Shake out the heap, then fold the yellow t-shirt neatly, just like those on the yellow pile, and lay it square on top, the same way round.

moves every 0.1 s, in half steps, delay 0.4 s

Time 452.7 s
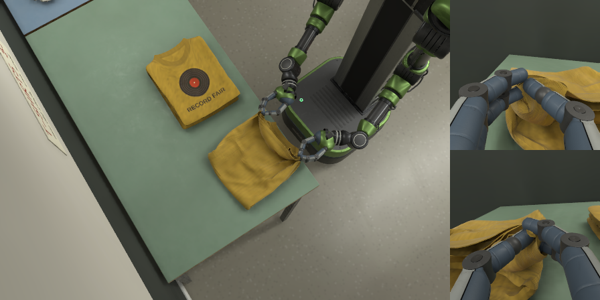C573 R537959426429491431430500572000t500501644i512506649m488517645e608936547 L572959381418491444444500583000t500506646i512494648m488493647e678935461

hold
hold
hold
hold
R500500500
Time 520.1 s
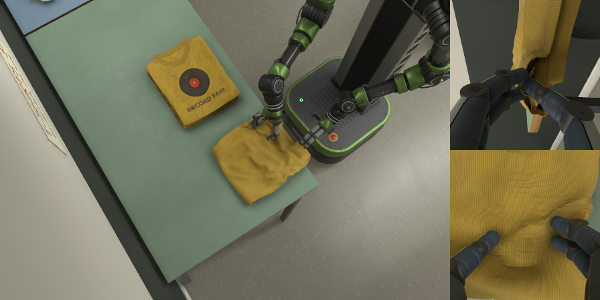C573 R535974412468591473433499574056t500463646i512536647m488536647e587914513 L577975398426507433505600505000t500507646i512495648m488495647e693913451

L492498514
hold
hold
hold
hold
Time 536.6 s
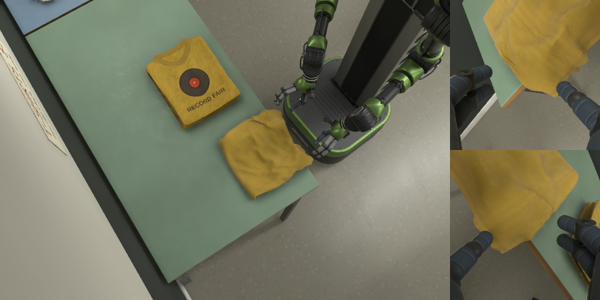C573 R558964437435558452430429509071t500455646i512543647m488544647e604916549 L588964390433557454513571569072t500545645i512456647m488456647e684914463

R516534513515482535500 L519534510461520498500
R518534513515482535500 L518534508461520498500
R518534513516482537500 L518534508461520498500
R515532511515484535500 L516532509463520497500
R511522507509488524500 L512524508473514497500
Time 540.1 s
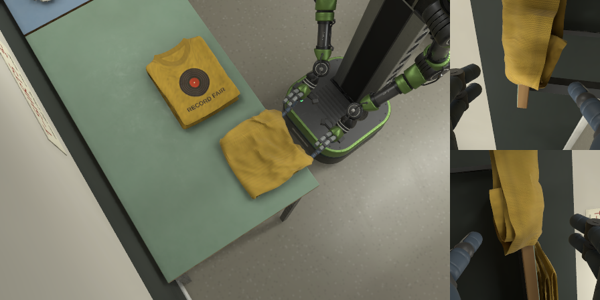C573 R560986441432489427507401508097t500442646i512557647m488557646e601917547 L590986394426490434493600493098t500558646i512444647m488444647e690914455

R471498474 L468498476
R469498473 L468498476
R472498476 L470498477
R481500484
hold
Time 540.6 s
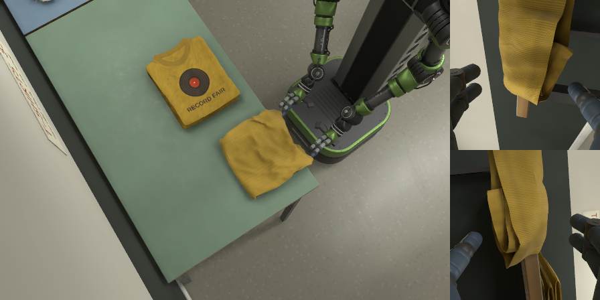C573 R555986436434486426510401510097t500442646i512557647m488557646e601917541 L584986390427486434489599490098t500558646i512444647m488444647e683916453

R497500499 L499500498
hold
hold
hold
hold
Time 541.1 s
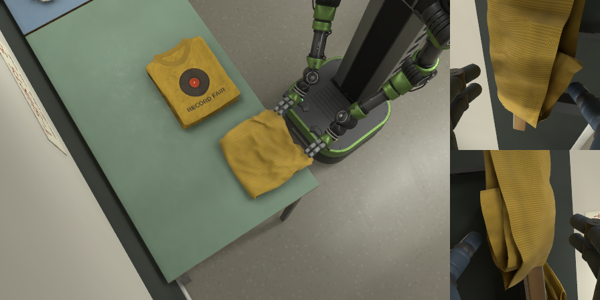C573 R550986432434486426509401510097t500442646i512557647m488557646e601917536 L579986386427486434490599490098t500558646i512444647m488444647e678916451

R501496502t500504500i500496500m500494500 L500496500t500495500i500504500m500504500
R501492502 L500492500
R501488502t500504500i500496500m500494500 L501488502t500495500i500504500m500505500
R503488501t500504500i500496500m500494500 L501488502t500495500i500505500m500505500
R503488501t500504500i500495500m500494500 L501488502t500495500i500505500m500505500
R502488499t500504500m500494500 L500488500t500495500i500505500m500505500
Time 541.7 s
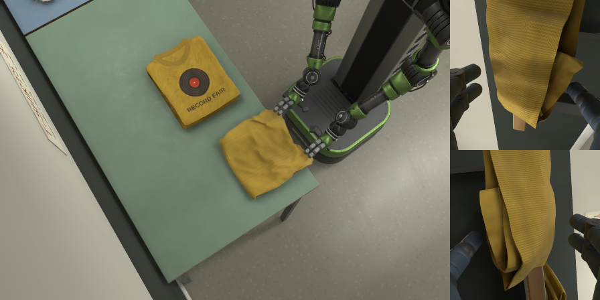C573 R550986432434486426509401510094t500444646i512555647m488554646e601917536 L579986386427486434490599490094t500556646i512445647m488445647e678916451

R500488500t500504500i500495500m500495500 L500488500t500495500i500505500m500505500
R500486500t500504500i500495500m500494500 L498486501t500495500i500505500m500505500
R501486502t500504500i500495500m500495500 L498486501t500495500i500505500m500505500
R501488502t500504500i500495500m500495500 L500486500t500495500i500505500m500505500
R501490502t500504500i500495500m500495500 L500488500t500495500i500505500m500505500
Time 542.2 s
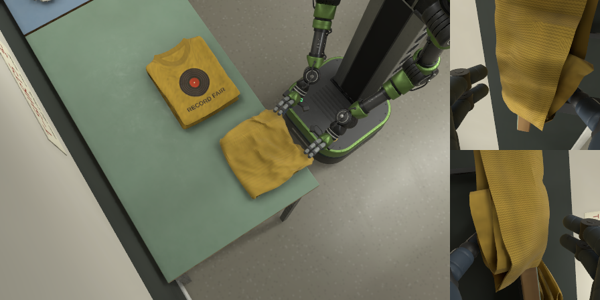C573 R550984432434486426509401510081t500450646i512549647m488546646e601917538 L579984386427486434490599490080t500549646i512452647m488452647e679916452

R501490502t500505500i500495500m500495500 L501490502t500495500i500505500m500505500
R501492502t500505500i500495500m500495500 L501492502t500495500i500505500m500505500
R503492501t500505500i500495500m500495500 L501492502t500495500i500505500m500505500
R503492501t500505500i500495500m500495500 L501492502t500495500i500505500m500505500
R503492501t500505500i500495500m500495500 L501492502t500495500i500505500m500505500
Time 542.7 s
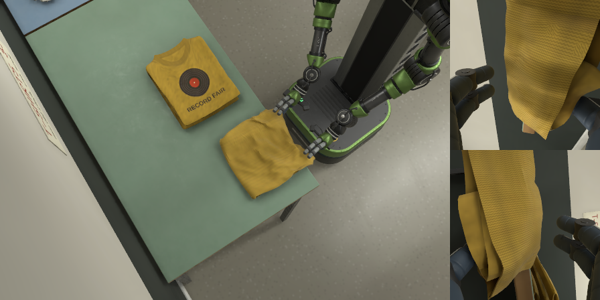C573 R550982432434486426509401510068t500455646i512542647m488539646e602917540 L579981386427486434490599490066t500541646i512459647m488459647e681916452

R500492500t500505500i500495500m500495500 L500492500t500495500i500505500m500505500
R500492500t500505500i500495500m500495500 L502492499t500495500i500505500m500505500
R501492502t500505500i500495500m500495500 L500492500t500495500i500505500m500505500
R501492502t500505500i500495500m500495500 L500492500t500495500i500505500m500505500
R501492502t500505500i500495500m500495500 L500492500t500499500i500505500m500505500
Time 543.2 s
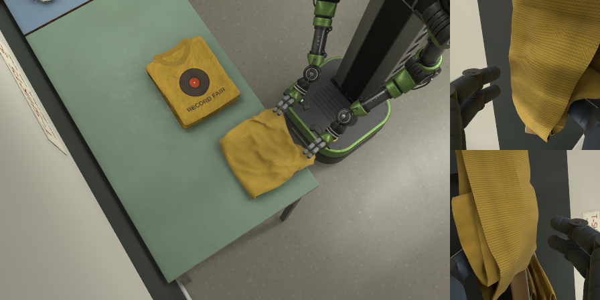C573 R550980432434486426509401510054t500463646i512535647m488532646e602917541 L579980386427486434490599490052t500534646i512466647m488466647e682916453

R501492502t500506500i500495500m500495500 L500490500i500505500m500505500
Rt500501500i500495500m500495500 Li500505500m500505500
Ri500495500m500495500 Lt500499500i500505500m500505500
Rt500502499i500495500m500495500 Li500505500m500505500
Ri500495500m500495500 Li500505500m500505500
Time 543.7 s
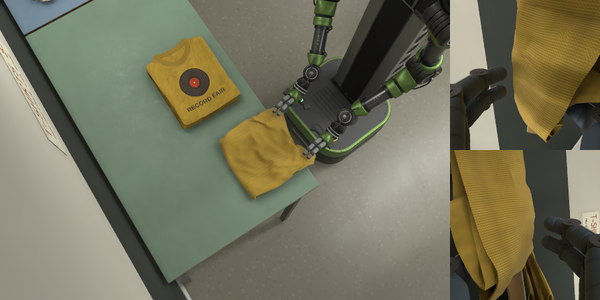C573 R550979432434486426509401510041t500468646i512528647m488525646e602917542 L579979386427486434490599491043t500532646i512473647m488473647e683916453

Rt500502499i500495500m500495500 Lt500498499i500505500m500505500
Rt500501499i500495500m500495500 Li500505500m500505500
Ri500495500m500495500 Lt500499500i500505500m500505500
Rt500501500i500495500m500495500 Lt500499500i500505500m500505500
Rt500501500i500494500m500495500 Li500505500m500505500
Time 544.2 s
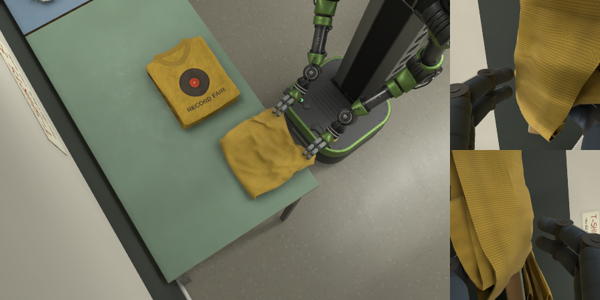C573 R550979432434486426509401510036t500467646i512521647m488518646e602917543 L579979386427486434490599491038t500534646i512480647m488480647e683916453

Rt500501500i500494500m500495500 Li500506500m500505500
Ri500494500m500495500 Lt500499500i500506500m500506500
Ri500494500m500495500 Li500506500m500506500
Ri500494500m500495500 Li500506500m500506500
Ri500494500m500495500 Li500506500m500506500
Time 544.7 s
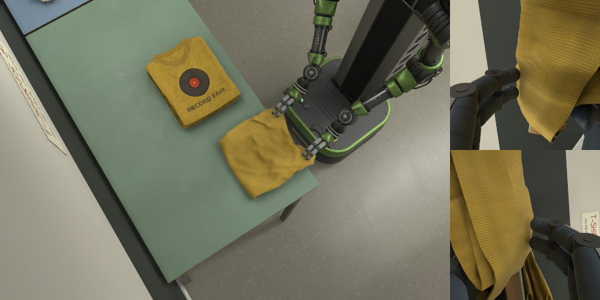C573 R550979432434486426509401510029t500466646i512514647m488511647e602917543 L579979386427486434490599491031t500535646i512487647m488487647e683916453

Ri500494500m500495500 Li500506500m500506500
Ri500494500m500495500 Li500504499m500504499
Rt500510498i500493497m500494497 Lt500489498i500507497m500507497
Rt500520495i500488493m500488493 Lt500480495i500513493m500512493
Rt500527491i500484490m500483490 Lt500473492i500516491m500516491
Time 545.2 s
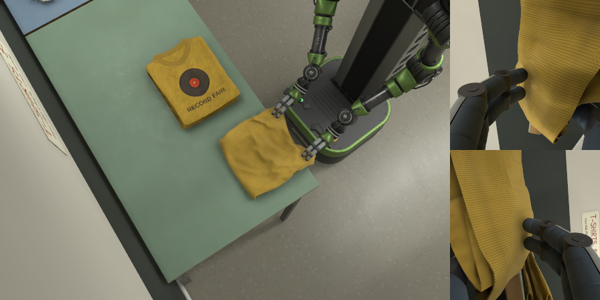C573 R550979432434486426509401510022t500466646i512505647m488504647e602917543 L579979386427486434490599491023t500535646i512495647m488495647e683916453

Rt500521493i500486492m500484492 Lt500474492
Ri500485492m500483492
hold
Lm500506497
Rt500517494i500484492 Lt500474492
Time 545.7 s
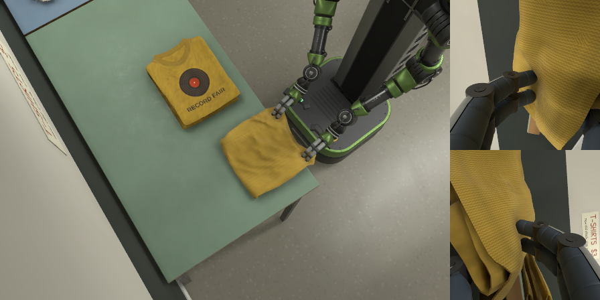C573 R550978432434486426509401510004t500478643i512498645m488499645e602917543 L579979386427486434490599491010t500533645i512504643m488507642e683916453

hold
hold
Rt500518493
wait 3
R503502503 L503492503
R507502506 L504492505
R509502507 L507494506
R509502507 L509494507
L509494507
R507500506
hold
Lt500480493i500511495m500509495
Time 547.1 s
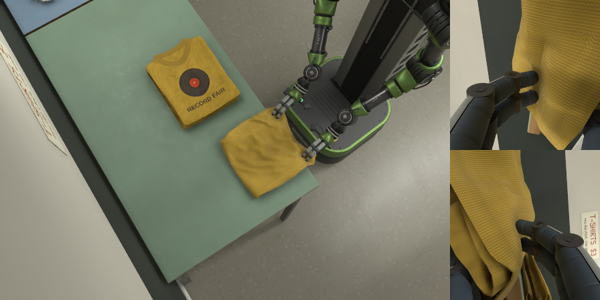C573 R551978432434486427510401510003t500478643i512498645m488498646e602917543 L579979386427486434490599491009t500533645i512506643m488509641e683916453

Lt500483494i500510496m500508496
Lt500490497i500505498m500504499
Lt500493499i500502500m500501501
Lt500490497i500504498m500503499
Lt500492498i500503499m500503499
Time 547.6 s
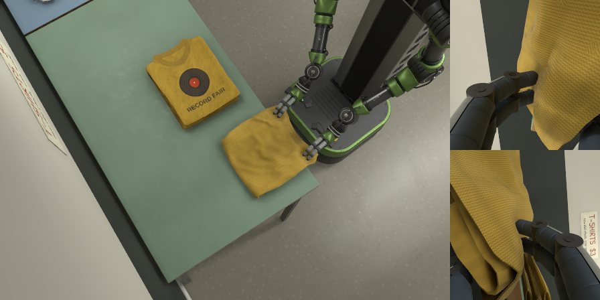C573 R552978433434486426510401510003t500478643i512498645m488498646e602917544 L580978387427485434489599490002t500524644i512505643m488506642e684915454

Lm500503499
hold
hold
hold
hold
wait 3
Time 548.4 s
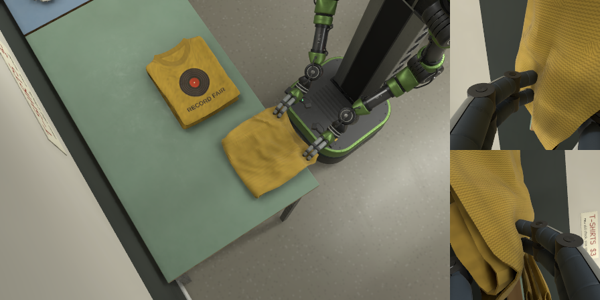C573 R552978433434486426510401510003t500478643i512497645m488498646e602917544 L580978387427486434489599490003t500525645i512505644m488505644e684915454

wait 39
R500500500 L500498500
R498492501505500496500 L501490497504498494500
R497482499509500490500 L502480499509498490500
R496474500512500487500 L502472499512498487500
R497470499514500486500 L499470503514500486500
R497468499514500486500 L499470503513502484500
R499466496513500484500 L497468503513502484500
R493460494515500482500 L491460499515502482500
R486450490515500477500 L485450493516502479500
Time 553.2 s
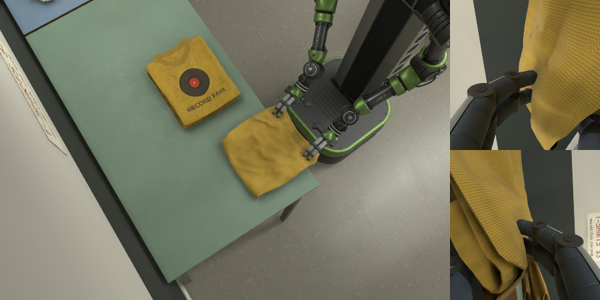C573 R551976433433493426505400505003t500478643i512498645m488497646e603917546 L580975386427492432495600494003t500525645i512505644m488505644e687915455

R480442486516498475500 L477442489517502477500
R479438484516498475500 L474438488518502474500
R479436484516498475500 L474438488518502474500
R479436484516498473500 L476436488517500472500
R479436484516500473500 L476438488516500473500
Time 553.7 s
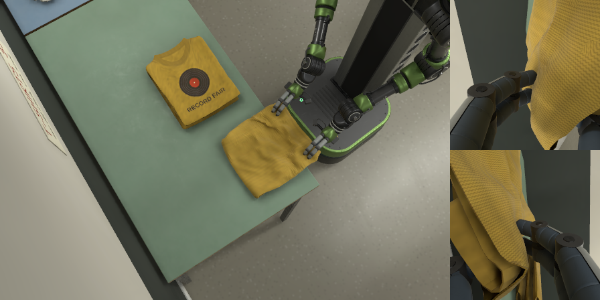C573 R549967431433511427490401494003t500478643i512498645m488497645e605916550 L578967385427510433509599506003t500525644i512505644m488505644e690914457

R479438484514500475500 L478438487516500475500
R486456490511500483500 L484456491
L492474496507500491500
hold
hold
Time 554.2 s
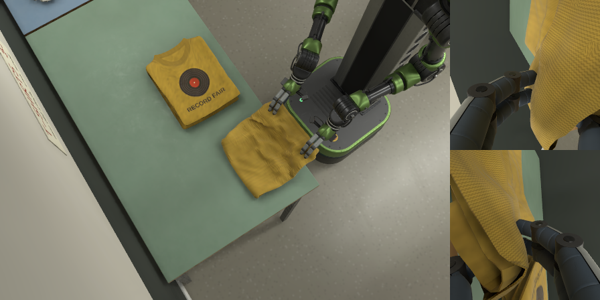C573 R544956429437529428474405484003t500478643i512497645m488497645e605916547 L574956382430530435526595516003t500525644i512505644m488505644e686915455

hold
hold
hold
hold
hold
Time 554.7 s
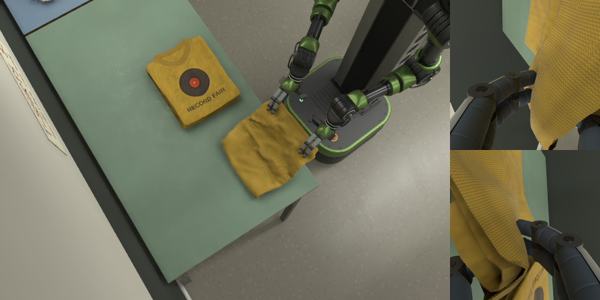C573 R543952427439535429469407481003t500477643i512497645m488497645e604917544 L572952382432537437531593520003t500525644i512505644m488505644e681916453

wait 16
R486480492505500492500 L488480492504500492500
R473460484510500486500 L474462482508500486500
R461444476512500481500 L461446476510500481500
R458442473514500480500 L456442474512500481500
R456440474513500478500 L456440474514500480500
R456440474512500481500 L458440473514500480500
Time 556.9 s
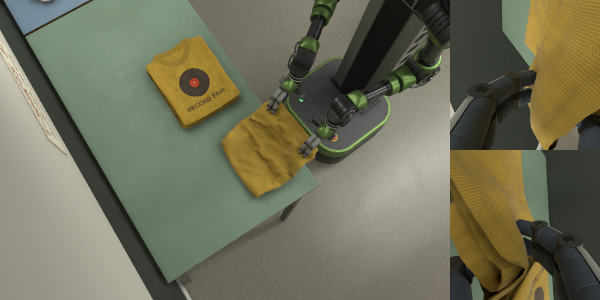C573 R543952427439536430468407480003t500477643i512497645m488497645e604917543 L572952381432537437532592520003t500525645i512505644m488505644e680916453

R459448475511500483500 L459446475511500483500
R459456475508500486500 L459454475510500486500
R459464475507500489500t500519493 L459462475507500489500
R459466475505500492500 L458466473505500490500
R458468473505500492500 L458468473505500492500
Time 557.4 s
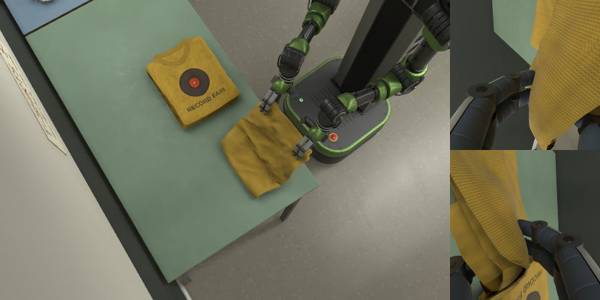C573 R534941422445550433456415472003t500477644i512497645m488497645e597917528 L563941376438551441544585528003t500525644i512505644m488505644e664917444

R459470477505500492500 L460470474505500492500
R470478483 L472476483
hold
hold
L501496502
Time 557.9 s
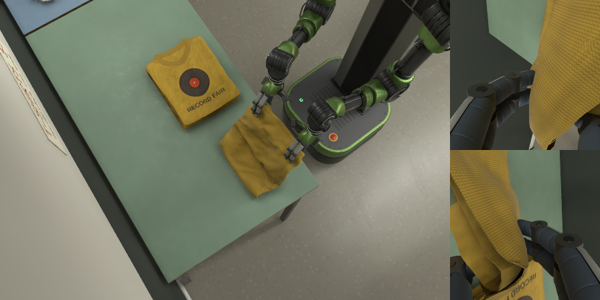C573 R526934416449558436449420468003t500477644i512497645m488497645e589915516 L555934371443559443551580532003t500525644i512505644m488505644e649915436

hold
hold
hold
hold
R501494502 L501496502
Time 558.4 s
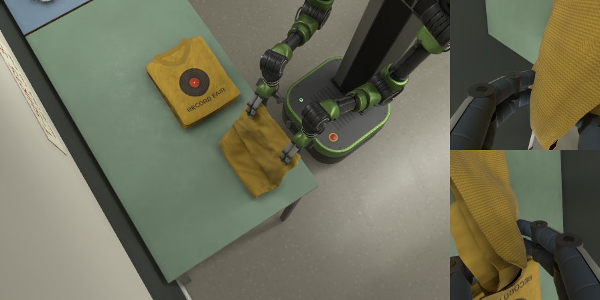C573 R522932414451560437447422467003t500477644i512497645m488496645e585913511 L551931368444562444553578533003t500525644i512505644m488505644e643914433

R503486501e497490497 L501486502e497490497
R503472501e497474497 L501472502e497476499
R503456501e497458497 L501456502e497458499
R501442502e496448495 L503442501e497448497
R501432502e495444493 L503432503e494444496
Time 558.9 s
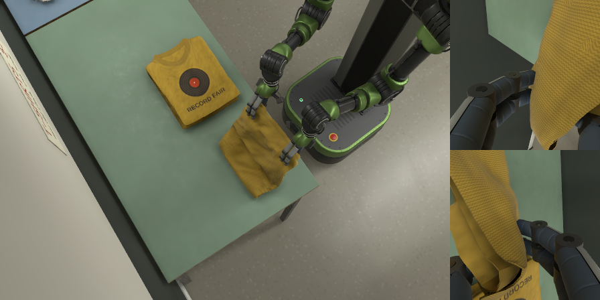C573 R522931414451560437447422467003t500477644i512497645m488496645e585913511 L551931368444562444553578533003t500525644i512505644m488505644e643914433

R501434502e496444495 L503434501e494444496
R501438502e497444497 L501438502e495444498
R501442502e497444497 L501442502e497444499
R501444502e497444499 L501444502e497444499
R503444503e497444499 L503444501e497444499
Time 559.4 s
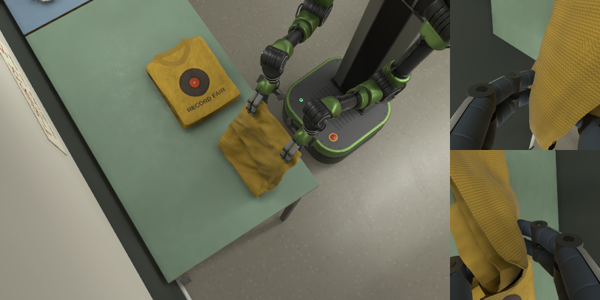C573 R522923414451560437447422467003t500477644i512497645m488496645e585906511 L551922368444562444553578533003t500525644i512505644m488505644e643906433

R503444503e497444499 L503444501e497444499
R503446503e499444498 L503444503e497444499
R501444502e497444497 L501444504e497444499
R501446502e497444499 L501446504e497444499
R501444502e497444497 L501446502e497444499
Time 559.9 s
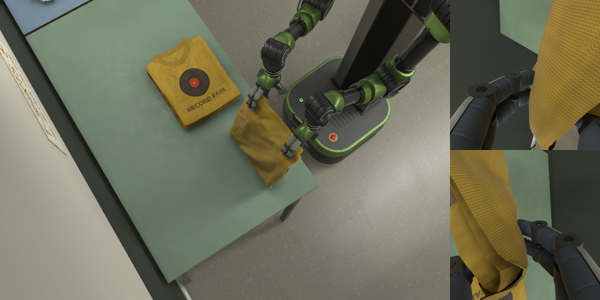C573 R522911414451560437447422467003t500477644i512497645m488496645e585895511 L551911368444562444553578533003t500525644i512505644m488505644e643895432

R501448502e497444499 L503448501e499444498
R503456501e501444502 L503456501e502444499
R503470501e501458502 L503470501e500458500
hold
hold
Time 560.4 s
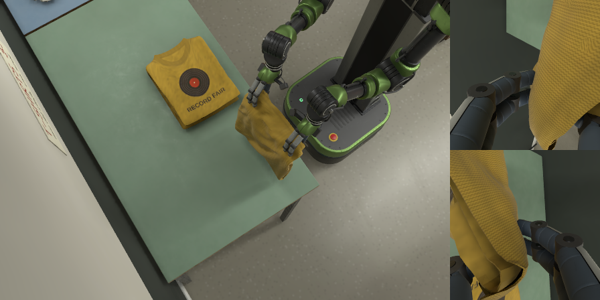C573 R522900414451560437447422467003t500477644i512497645m488496645e585884511 L551900368444562444553578533003t500525644i512505644m488505644e643884432

hold
L501496502
hold
hold
hold
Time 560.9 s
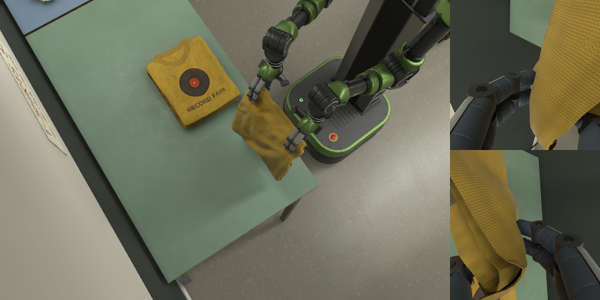C573 R522895414451560437447422467003t500477644i512497645m488496645e585876511 L551894368444562444553578533003t500525644i512505644m488505644e643877433

hold
hold
hold
hold
hold
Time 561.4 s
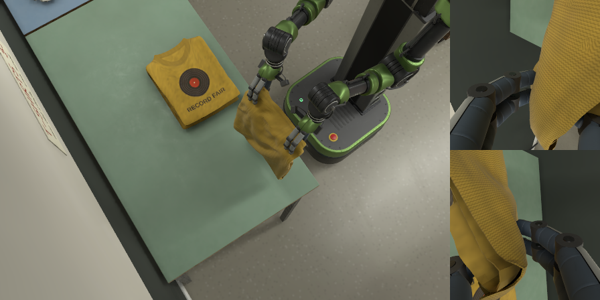C573 R522894414451560437447422467003t500477644i512497645m488496645e585876511 L551894368444562444553578533003t500525644i512505644m488505644e643877433

hold
hold
hold
hold
B503501497
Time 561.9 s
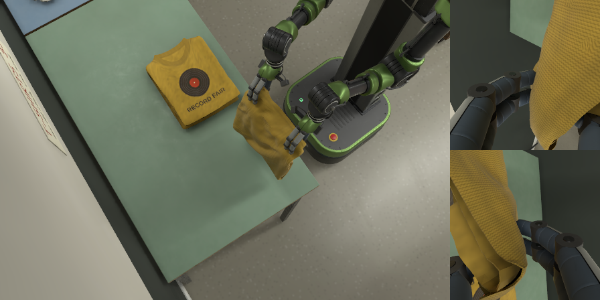C573 R522894414451560437447422467003t500477644i512497645m488496645e585876511 L551894368444562444553578533003t500525644i512505644m488505644e643877433

B509502492
B517504484
B525505477
R495502498 B533507470
B540508465
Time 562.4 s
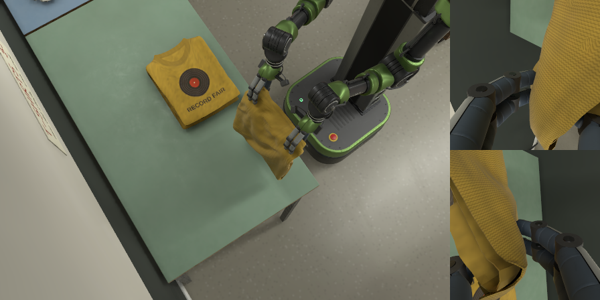C573 R521894414451560437447422467003t500477644i512497645m488496645e585876511 L550894368444562445553578533003t500525644i512505644m488505644e643877432

B545508460
B549509456
B551510452
B553510451
B554509451
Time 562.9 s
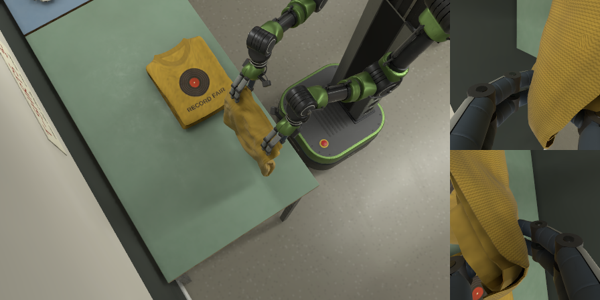C573 R503894416445560442444422472003t500477644i512497645m488496645e575876506 L528894367439562450556578528003t500525644i512504644m488505644e626877422

B553509451
B551509453
B547509456
B543508461
B537508466
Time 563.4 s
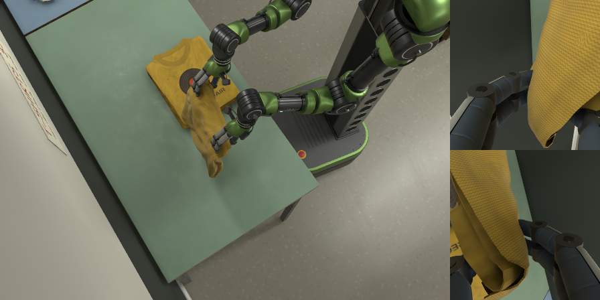C573 R469894423435560453440422483003t500477644i512497645m488496645e557876499 L485894371431562462560578518003t500525644i512504644m488505644e591877408

B531507472
B523505478
B515503485
B507501493
hold
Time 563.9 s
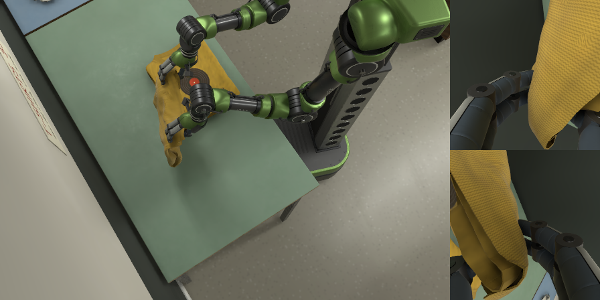C573 R440895435429560464438422492002t500477644i512497645m488496645e540876496 L447894381426562473562578508003t500525644i512504644m488505644e559877400

hold
hold
hold
hold
hold
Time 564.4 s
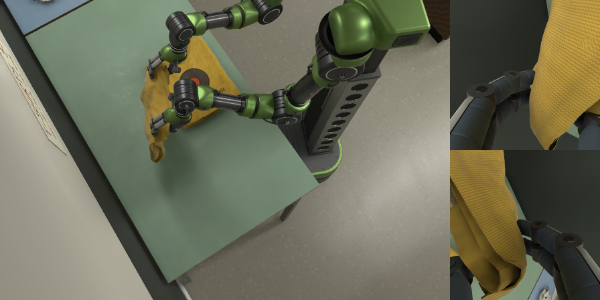C573 R433894440427560467438422495002t500477644i512497645m488496645e535876496 L437894385425562477562578505003t500524644i512504644m488505644e549877399

hold
hold
hold
hold
hold
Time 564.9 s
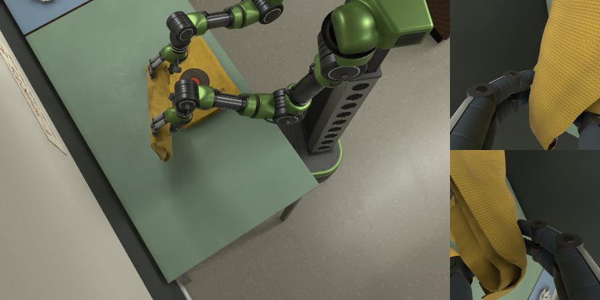C573 R433895440427560467438422495002t500477644i512497645m488496645e534876496 L437894385425562477562578505003t500524644i512504644m488505644e549877399

hold
hold
R503498501 L503498501
hold
hold
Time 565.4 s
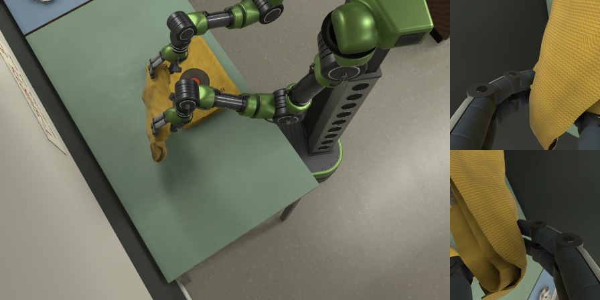C573 R433894440427560467438422495002t500477644i512497645m488496645e534876496 L437894386425562477562578505003t500524644i512504644m488505644e549877399

hold
hold
hold
hold
hold
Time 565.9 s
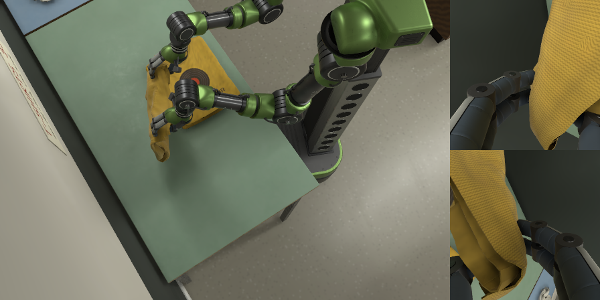C573 R433894440427560467438422495002t500477644i512497645m488496645e534876496 L437894385425562477562578505003t500524644i512504644m488505644e549877399

hold
hold
hold
R526498505498508501500 L509498507500508500500
R548498510498516501500 L516500515501518502500
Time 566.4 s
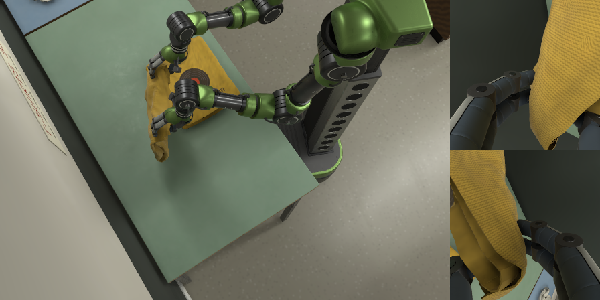C573 R433894440427560467438422495002t500477644i512497645m488496645e534876496 L437894385425562477562578505003t500524644i512504644m488505644e549877399

R569500515499522503500 L522500519501524502500
R577498516499524503500 L527498522499528503500
R578498516499524503500 L526498524499528503500
R576498514496524501500 L524498525501528502500
R576500514496524501500 L524500523501528502500
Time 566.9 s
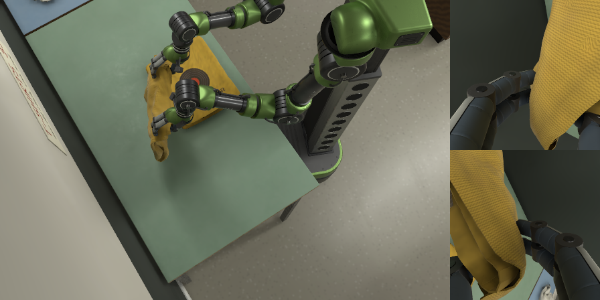C573 R435894440426560469438422498002t500477644i512497645m488496645e537877497 L438894386424562480562578503003t500524644i512504644m488505644e550877399

R574500515496524501500 L523500521501528502500
R576500514499524503500 L524500523501528502500
R577500516499524503500 L524500523501528502500
R577498516499524503500 L524498523501528502500
R576498514497526503500 L525500523501528502500
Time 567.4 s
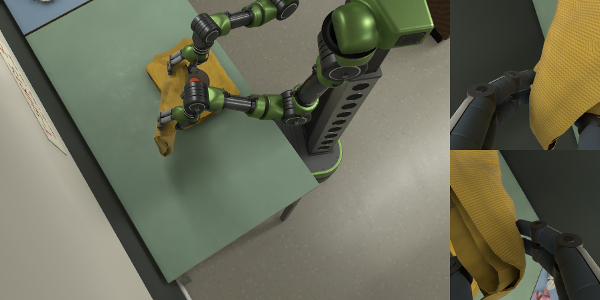C573 R451894443421558481439421509002t500477644i512497645m488496645e549880502 L442894391420560495561579491003t500524644i512504644m488505644e556879399

R574498509497526503500 L524498525501528502500
R573500502497526503500 L526498529501530502500
R571500497499526503500 L526500531501532502500
R571500495499526503500 L526500531501532502500
R571498495499526503500 L525498531501530502500
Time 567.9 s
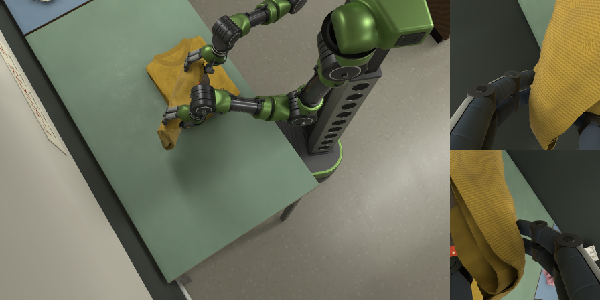C573 R465894447418557495443420521002t500477644i512497645m488496645e559881509 L447895396420560511557580480003t500524644i512504644m488505644e561880399

R571498495499526503500 L525498531501530502500
R571498495499526503500 L527498533501532502500
R571500495497526503500 L526498531501532502500
R569500496497528503500 L525498531501532502500
R569500496500528504500 L525498531501532502500
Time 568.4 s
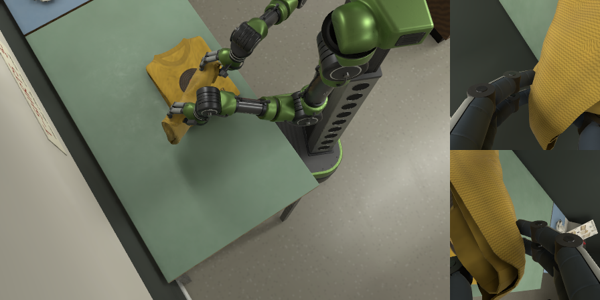C573 R479894446417555509450419531002t500477644i512497645m488496645e562880514 L452895402424558528550581469003t500524644i512504644m488505644e565880399

R570498493500528504500 L525498531501530502500
R571498495499526503500 L525500533503530501500
R571498495499526503500 L525500533503530501500
R567498496499526503500 L525500531500530500500
R548498497 L518498521500522500500
